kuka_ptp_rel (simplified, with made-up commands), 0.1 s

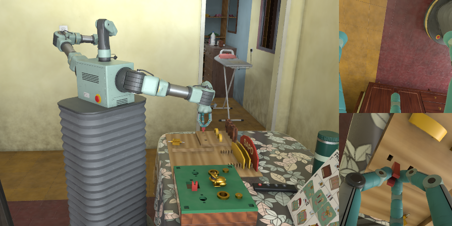R joints 73 34 -79 75 -137 105 -40, 582 -234 85, 0 0 -100, -68 -74 0, 6, tips 0 -14 147, 6 7 144, -7 7 144. L joints -4 115 5 104 -98 102 -107, 362 504 337, 0 0 -100, 0 -100 0, 142, tips 0 82 147, 71 -41 147, -71 -41 147. Torso joints 371. Base. Camera -886 -1298 737, 70 65 -30, 68 -73 1

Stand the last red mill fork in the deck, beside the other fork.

R: PTP_REL {A1 -0.73, A2 4.21, A3 0.75, A4 5.56, A5 -0.11, A6 0.78, A7 0.85}
R: GRIP(0.0)
R: SET_thumb({thumb_x 0.0, thumb_y 1.0, thumb_z -1.0})
R: SET_index({index_x -1.9, index_y -1.2, index_z -0.8})
R: SET_middle({middle_x 2.0, middle_y -2.0, middle_z -1.8})
L: PTP_REL {A1 -0.03, A2 0.06, A3 0.04, A4 -0.08, A5 0.05, A6 0.04, A7 -0.07}
